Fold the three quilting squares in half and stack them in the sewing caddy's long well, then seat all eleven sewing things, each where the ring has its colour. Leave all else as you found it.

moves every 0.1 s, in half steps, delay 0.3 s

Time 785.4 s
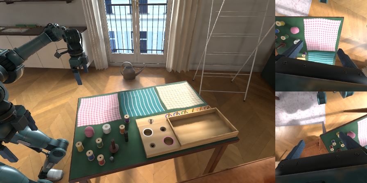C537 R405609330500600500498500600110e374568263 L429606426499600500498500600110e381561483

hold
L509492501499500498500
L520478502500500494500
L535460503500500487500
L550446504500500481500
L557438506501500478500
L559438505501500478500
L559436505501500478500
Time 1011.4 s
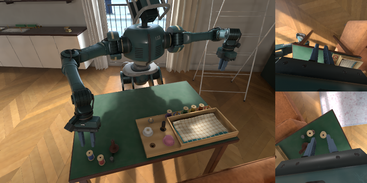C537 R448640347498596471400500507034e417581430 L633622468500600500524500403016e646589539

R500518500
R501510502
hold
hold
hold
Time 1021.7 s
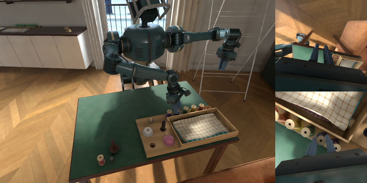C537 R558653410524596483441500420034e472583419 L633622468500600500524500403016e646588539

hold
R500496500
R500488500
R500480500
R500470500
R500464500
R500464500
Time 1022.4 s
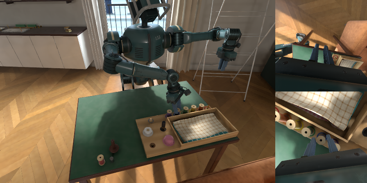C537 R558651410524596483441500419034e472581419 L633622468500600500524500403016e646588539

R497468499
R495470497
R487472492500502500500
R471476484497508499500
R452482472497514499500
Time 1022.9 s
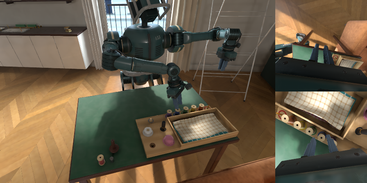C537 R557642410524596483441500419034e470577420 L633622468500600500524500403016e646588539

R432492462497518499500
R419496455497520497500
R417498454497522497500
R417498454497522499500
R417498454496522499500e432492512
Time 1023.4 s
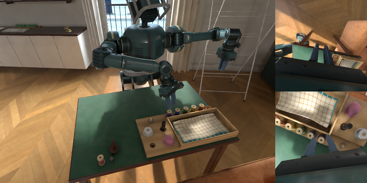C537 R540637400523594476429500430034e456574419 L633622468500600500524500403016e646588539

R417500454495522497500
R417500454497522497500
R417498454497522499500
R417498454497522499500
R417498454496520499500
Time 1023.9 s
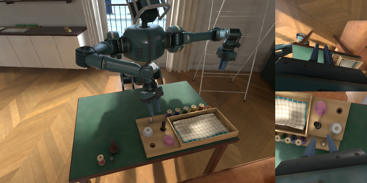C537 R517637387519593469415500447034e436574423 L633622468500600500524500403016e646589539

R417500454496520499500e449500524
R418500452495522497500
R421498448495522497500
R426500443496520499500
R435502438494520500500
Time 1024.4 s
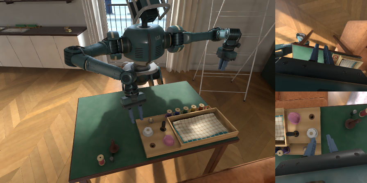C537 R494637374514591462406500465034e422575429 L633622468500600500524500403016e646589539

R438504434491520499500
R438504434491518499500
R436504435494518500500e498504501
R436504435494520500500e502500499
R440504436491520499500
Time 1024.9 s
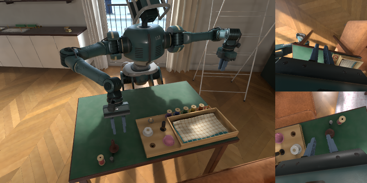C537 R476637356508588454402500483034e416579431 L633622468500600500524500403016e646589539

R442508441491520499500
R455514454494514500500
R476520472496506499500
R490526489498502501500
R497526497
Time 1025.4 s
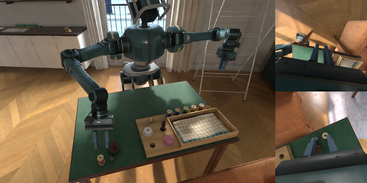C537 R462639342501586448400500498034e418581430 L633622468500600500524500403016e646589539

R500524500
R501518502
R501510502
R500504500
hold
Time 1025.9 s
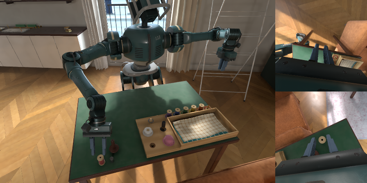C537 R461646340500585448400500499034e419584429 L633622468500600500524500403016e646589539

hold
R500506500500500500504
R500512500
R500518500
R500522500
R500524500
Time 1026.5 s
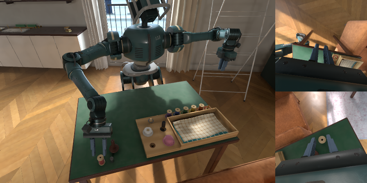C537 R461647340500585448400500499038e419584429 L633622468500600500524500403016e646589539

R500524500
R500520500
R500516500
R500512500
R500508500
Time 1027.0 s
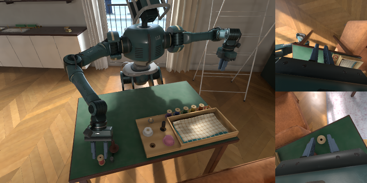C537 R460654340500585448400500499038e420587429 L633622468500600500524500403016e646589539

hold
R500502500
hold
hold
R500498500500500500497
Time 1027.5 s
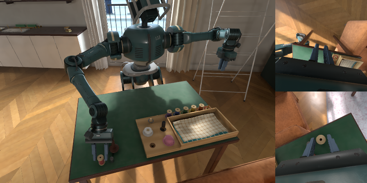C537 R460656340500585448400500499038e420588429 L633622468500600500524500403016e646589539

hold
R500500500500500500497
hold
R500500500500500500497
hold
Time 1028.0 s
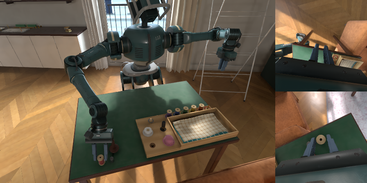C537 R460656340500585448400500499032e420588429 L633622468500600500524500403016e646589539

R500500500500500500497
hold
R500500500500500500497
hold
R500500500500500500497
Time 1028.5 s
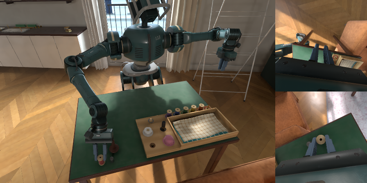C537 R460656340500585448400500499026e420588429 L633622468500600500524500403016e646589539

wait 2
R500488500
R500476500
R500460500
R500452500
R500448500e497474503
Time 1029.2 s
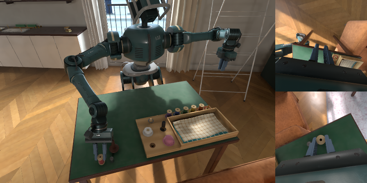C537 R460652340500585448400500499025e419587429 L633622468500600500524500403016e646589539

R500450500e496474506
R499450503e494478506
R499456511
R501470540500496500500
R500480568500494500500
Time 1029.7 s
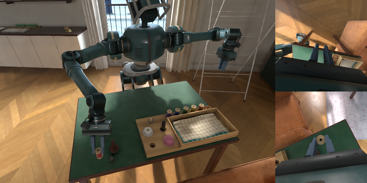C537 R460639341500585448400500499025e418581430 L633622468500600500524500403016e646588539

R497488583500492500500
R500496587500490500500
R516498583502490499500
R534500575502488499500
R554500566500484500500e494490508
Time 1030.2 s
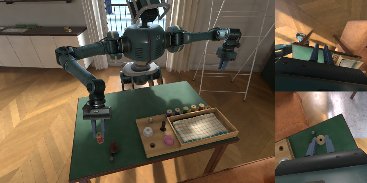C537 R460634358503585447400500493025e405579440 L633622468500600500524500403016e646588539

R570502559500482500500
R580502555502480499500
R577504554502480499500
R578502556502480499500
R578500556499480498500
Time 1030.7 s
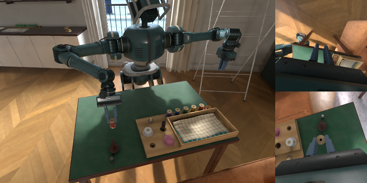C537 R475634377511585449402500478025e404578441 L633622468500600500524500403016e646589539

R579502553499480498500e535488473
R579502553502482499500e542484469
R577500552502482499500e547488469
R579502552500480500500e550492468
R584502541500480500500e560494465
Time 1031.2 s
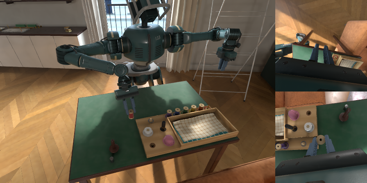C537 R497635392521585452408500461025e413575434 L633622468500600500524500403016e646588539

R589502533500482500500e570492464
R589502527500484500500e571494467
R593500526499482498500e577496472
R591500526501482497500e575498477
R590502529502482499500e578500480
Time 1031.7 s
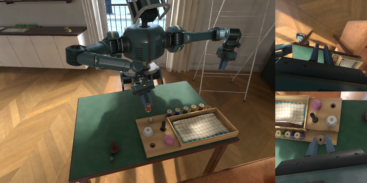C537 R520635403528585456416499445025e431573425 L633622468500600500524500403016e646588539

R589502527500482500500e580500486
R591500526499482498500
R589500527499482498500
R589500527500484500500
R591502526500484500500
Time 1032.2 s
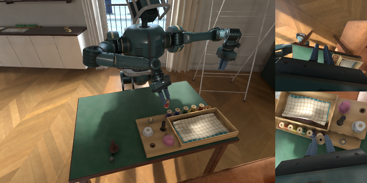C537 R546636410536585462427500432025e453573420 L633622468500600500524500403016e646589539

R589502527500482500500e578506507
R587500527499482498500e576502512
R587500526499484498500
R579504522500486500500
R567506517500486500500
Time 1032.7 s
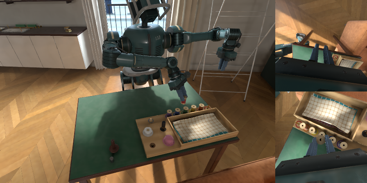C537 R573636418542585469440500420025e475575421 L633622468500600500524500403016e646588539

R553506514499490498500
R548508511499492498500
R547508509499492498500
R547508509500492500500
R541508509500494500500
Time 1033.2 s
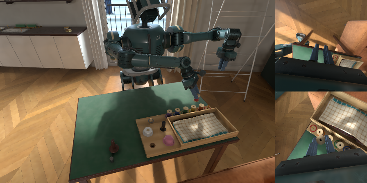C537 R588638422545585473449500414025e491579426 L633622468500600500524500403016e646589539

R534506507500494500500
R527504504
R518504502499498498500
R510502503
hold
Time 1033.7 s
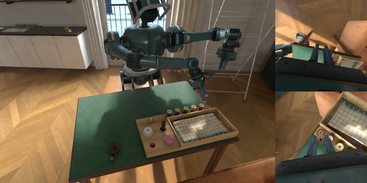C537 R600640425546586476454500411025e500583430 L633622468500600500524500403016e646588539

hold
R505502496
R510504492
R516506492
R518506490
R520508489
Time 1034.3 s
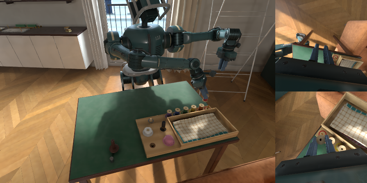C537 R601640424547585476454500411025e501584431 L633622468500600500524500403016e646589539

R520508489
R513508494
R505510496
R501512497
R500514500
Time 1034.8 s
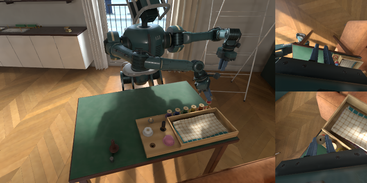C537 R606642421547585476454500411025e506587434 L633622468500600500524500403016e646589539

R500514500
R500512500
R500510500
R500510500
R500508500
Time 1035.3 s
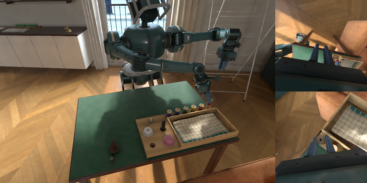C537 R606646421547585476454500411025e506589434 L633622468500600500524500403016e646589539

hold
R500502500
hold
hold
hold
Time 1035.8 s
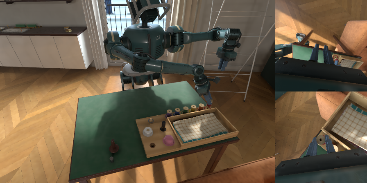C537 R606648421547585476454500411025e506590434 L633622468500600500524500403016e646589539

R500504500
R500508500
R500514500
R501518502
R501516502
R500514500
R500512500
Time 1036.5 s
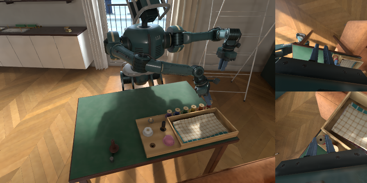C537 R606651421547585476454500411025e507591435 L633622468500600500524500403016e646589539

R500508500
R498504501
hold
hold
hold
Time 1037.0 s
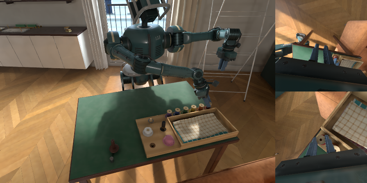C537 R607653421547585476454500411025e507593435 L633622468500600500524500403016e646589539

R500500500501498502509
hold
R500500500500500500500
hold
hold
hold
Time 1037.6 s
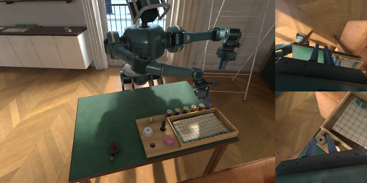C537 R606653421546585477455500411034e507593435 L633622468500600500524500403016e646589539

R500496500
R500488500
R500480500
R500472500
R500468500
R499466498
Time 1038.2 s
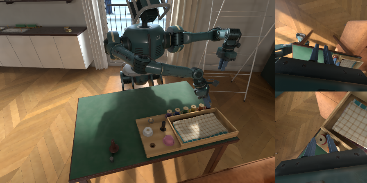C537 R606651421547585476455500411034e507591435 L633622468500600500524500403016e646589539

R497468499
R495472497
R477476493500504500500
R451482487500510500500
R430486479501514502500
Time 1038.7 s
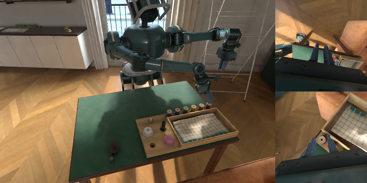C537 R606642421547585477455500411034e505587434 L633622468500600500524500403016e646589539

R414492476501516502500
R409496476501516502500
R406498477503518501500e423474471
R408498476503518503500
R405498475501516504500
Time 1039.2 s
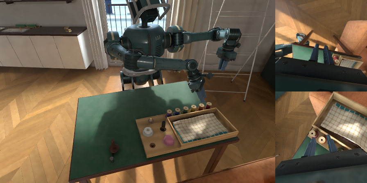C537 R589639417543586471445500416034e489581425 L633622468500600500524500403016e646589539

R404496473501518504500
R410496471503520501500
R409498469503520501500
R408498470503520503500e425488498
R408496470503520503500e429486503
